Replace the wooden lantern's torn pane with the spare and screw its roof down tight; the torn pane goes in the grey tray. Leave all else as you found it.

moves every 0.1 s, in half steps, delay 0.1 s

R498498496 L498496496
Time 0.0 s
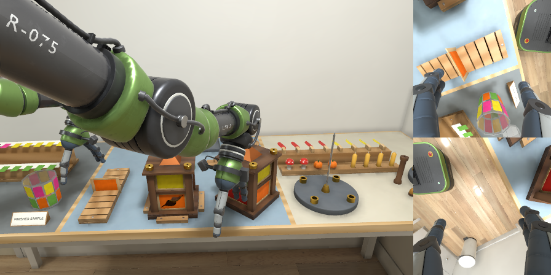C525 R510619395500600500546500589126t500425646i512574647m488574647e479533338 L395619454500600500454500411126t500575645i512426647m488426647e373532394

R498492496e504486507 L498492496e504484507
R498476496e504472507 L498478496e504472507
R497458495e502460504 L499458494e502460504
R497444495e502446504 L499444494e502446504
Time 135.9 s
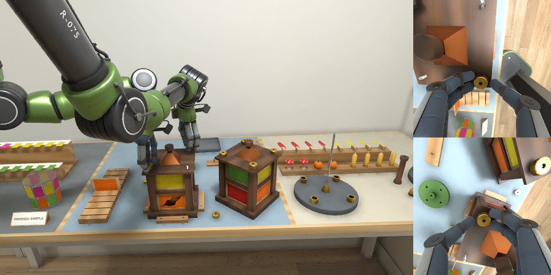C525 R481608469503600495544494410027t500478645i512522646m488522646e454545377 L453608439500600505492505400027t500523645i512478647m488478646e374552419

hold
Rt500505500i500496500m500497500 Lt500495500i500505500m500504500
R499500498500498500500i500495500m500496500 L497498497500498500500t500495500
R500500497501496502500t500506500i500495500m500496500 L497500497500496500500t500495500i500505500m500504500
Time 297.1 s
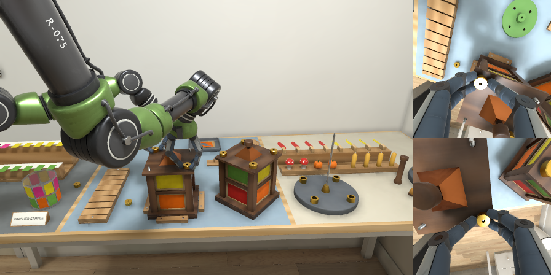C525 R481608439505600500600495493017t500482645i512517646m488517647e453550363 L453608468495600499597505523017t500517645i512483647m488483647e367553417

R498498501501630502500 L502498496500630497500t500484493i500513495
R498498501503646500500t500513495i500491497m500489496 L500498494499646496500t500484493i500513495m500514495
R498498501503652500500t500515494i500489496m500487495 L500498494499652496500
R500498503503656500500t500516493i500488496m500486495 L498498494497656497500
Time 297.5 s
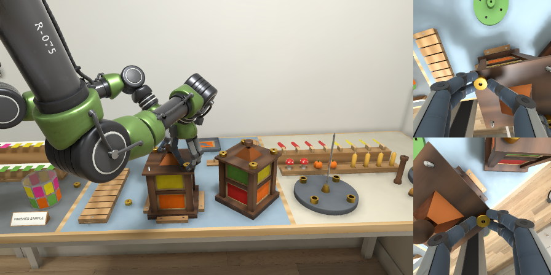C525 R481609439504600496574495433015t500483644i512516646m488516646e450552356 L454609468495600502591506458015t500516645i512484646m488484646e370552421

R501498502502656499500 L496498495499656498500
R503498500502648499500 L495498497498650501500
R503498500502608499500 L495498497498610501500
hold
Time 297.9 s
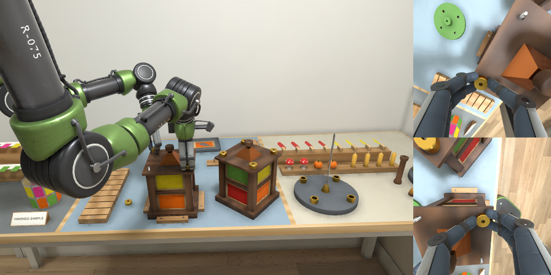C525 R482609440500600494501494400015t500483644i512515646m488515646e444554348 L453609468498600506531506405015t500516645i512485646m488484646e379549428

R500498500503528497500
Rt500511496i500492497m500490496
L499498498500504500500
Rt500513495i500490496m500488495
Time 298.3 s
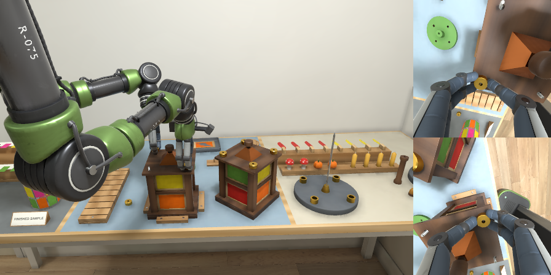C525 R482609440499600495483495402015t500484644i512516646m488516646e443554346 L453609468499600505514505401015t500516645i512485646m488484646e382548430

R500498500500500500500t500511496i500491497m500489496
Rt500509497i500493497m500491497 Lt500488495i500509497m500510497
R500498500500498500500t500503499i500498499m500497499 L497496497500498500500t500496499i500503499m500504499
R500496500500488500500t500499500i500501500m500501500 L497496497499488498500t500501500i500499500m500499500
R500496500502450499500t500498500i500502500m500502500 L497494497499450498500t500502500i500498500m500498500
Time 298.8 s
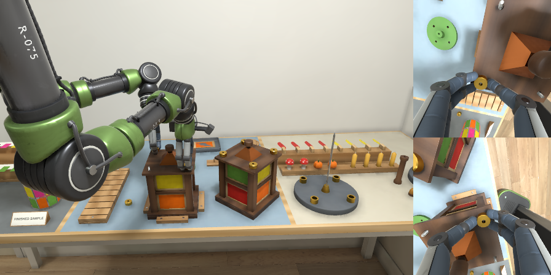C525 R482609440499600495483495402017t500483644i512517646m488517647e443554346 L453609468499600505514505401017t500517645i512484646m488483646e382548430

R497494500503408500500t500497500i500503500m500503500 L500494497497408500500t500503500i500497500m500497500
R497494500503374500500t500497500 L500494497497374500500t500503500i500497500
R494494500503354503500 L503496497499356498500
R494496502503346503500 L502498499499348498500t500502500i500498500m500498500
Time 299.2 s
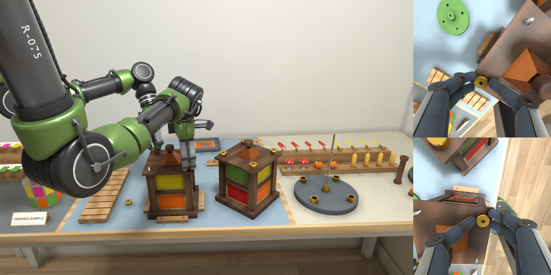C525 R482608440502600495530494405023t500480644i512520646m488520647e445553348 L453608468497600504558505419023t500521645i512481646m488480647e378550427

R493496501503342503500t500499500i500501500m500502500 L503498500500344497500i500498500
R496498498501342502500t500498501i500502501 L501500502502344499500t500502500
R496500495500348500500 L500500503503350500500m500499500
R498500494500386500500i500501500 L501500502502388499500i500499500
